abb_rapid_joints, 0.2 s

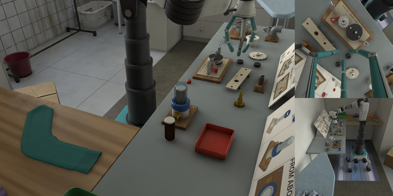R joints 62 31 -72 97 -114 96 141, 471 -47 895, -1 -1 -100, -18 98 -1, 36, tips 0 -24 199, 21 12 199, -22 12 200. Torso joints 433. Base. Camera 543 -1125 1377, -34 76 -56, 92 38 -5
MoveAbsJ [62.5,30.6,-72.4,97.0,-113.5,95.7,141.3], vmax, fine, tool0;
g_MoveTo 36.0;
Set_thumb [0.0,-24.2,199.1];
Set_index [21.2,11.9,199.1];
Set_middle [-21.6,12.1,199.6];
Set_torso [433.4];
Set_base [0.0,0.0,0.0];

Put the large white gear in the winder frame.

MoveAbsJ [64.3,20.3,-73.9,84.3,-115.2,93.6,132.5], vmax, fine, tool0;
g_MoveTo 35.9;
Set_thumb [0.0,-24.3,199.0];
Set_index [21.3,11.8,199.0];
Set_middle [-21.5,11.6,199.6];
